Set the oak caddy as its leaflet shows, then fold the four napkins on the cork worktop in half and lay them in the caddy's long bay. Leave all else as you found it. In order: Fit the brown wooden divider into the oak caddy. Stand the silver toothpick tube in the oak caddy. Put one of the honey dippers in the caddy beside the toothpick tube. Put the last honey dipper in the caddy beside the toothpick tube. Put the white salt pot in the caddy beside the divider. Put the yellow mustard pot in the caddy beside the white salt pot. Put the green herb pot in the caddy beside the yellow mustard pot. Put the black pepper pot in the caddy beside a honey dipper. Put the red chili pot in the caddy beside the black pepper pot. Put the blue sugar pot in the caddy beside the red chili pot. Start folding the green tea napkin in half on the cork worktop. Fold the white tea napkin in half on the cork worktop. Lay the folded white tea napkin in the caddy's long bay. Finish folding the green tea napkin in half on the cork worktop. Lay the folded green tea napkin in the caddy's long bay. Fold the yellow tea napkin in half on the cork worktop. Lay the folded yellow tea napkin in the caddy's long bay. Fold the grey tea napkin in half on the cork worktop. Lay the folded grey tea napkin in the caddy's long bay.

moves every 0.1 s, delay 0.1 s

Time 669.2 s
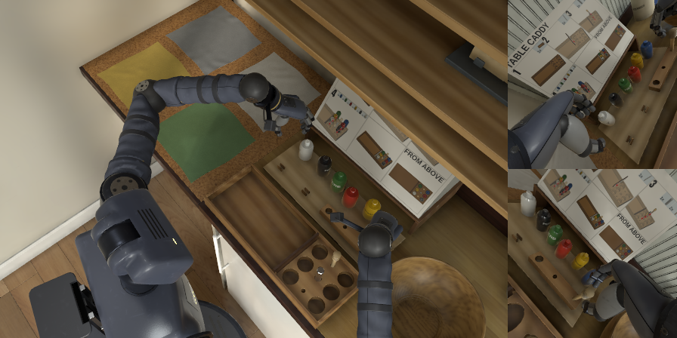C560 R578803373500600500556500583030t515525624i523570625m506571625r490541566l478540559e557772274 L528787445500600500402500481055t515488624i521419625m504419625r487418622l473416609e431767459

R500504500
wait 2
R500500500
hold
Rt500504500i500496500m500496500
Ri500495500
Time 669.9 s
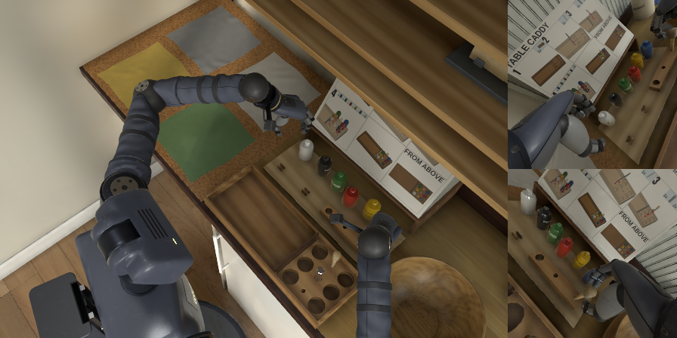C560 R578805373500600500556500583032t515523624i523570625m506571625r490541566l478540559e556772274 L528787445500600500402500481055t515488624i521419625m504419625r487418622l473416609e431767459

Rt500504500i500495500m500496500
Rt500504500i500495500m500496500
Rt500504500i500495500m500496500
Rt500504500i500495500m500495500
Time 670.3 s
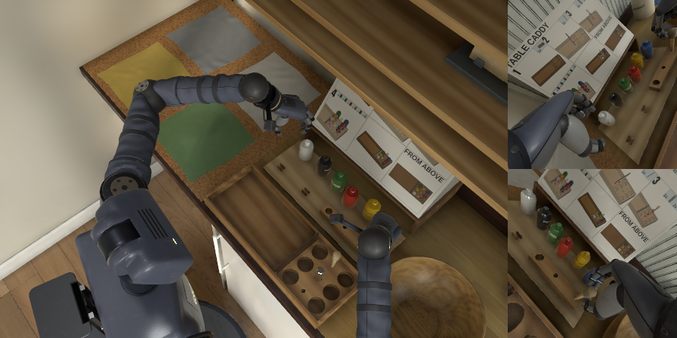C560 R578805373500600500556500583020t515529624i523563625m506565625r490541566l478540559e556772274 L528787445500600500402500481055t515488624i521419625m504419625r487418622l473416609e431767459

Rt500504500i500495500m500495500
Rt500504500i500495500m500495500
Rt500499500m500501500
Rt500507498i499498499m500498499
